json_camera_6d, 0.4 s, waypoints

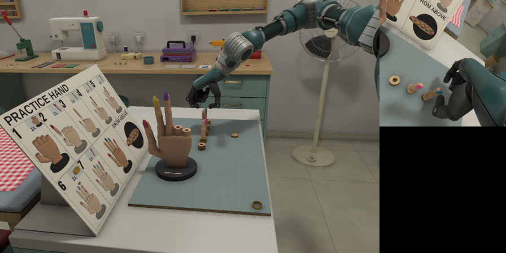R 47 -56 1002, 2 94 35, -99 -4 16, 16, tips 17 25 106, 17 68 107, 7 44 74, -10 40 66, -22 40 59. Base. Camera 1290, -3 -91 -42
{"arm": {"position": [0.047, -0.056, 1.002], "rotation": [-0.167, 0.352, -0.921, -0.986, -0.038, 0.164], "gripper": 0.016, "thumb": [0.017, 0.025, 0.106], "index": [0.017, 0.068, 0.107], "middle": [0.007, 0.044, 0.074], "ring": [-0.010, 0.040, 0.066], "little": [-0.022, 0.040, 0.059]}, "base": [0.000, 0.000, 0.000]}

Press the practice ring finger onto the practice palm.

{"arm": {"position": [0.049, -0.027, 1.016], "rotation": [-0.187, 0.352, -0.917, -0.982, -0.050, 0.181], "gripper": 0.010, "thumb": [0.017, 0.028, 0.106], "index": [0.017, 0.061, 0.107], "middle": [0.007, 0.044, 0.073], "ring": [-0.010, 0.040, 0.065], "little": [-0.021, 0.040, 0.059]}, "base": [0.000, -0.001, -0.001]}
